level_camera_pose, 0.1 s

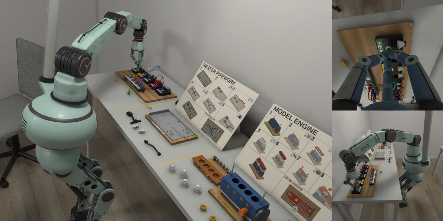R -122 725 1943, 0 100 -1, 99 0 -11, 1, tips 0 -7 147, 9 4 148, -8 4 148. Base. Camera 807, 5 48 87, 100 -9 0
R469681736500600499599500489001t500500500i500500500m500500500 B500500500

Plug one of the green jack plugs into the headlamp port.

R469682736500600499599500489000t500506500i498500499m500500499
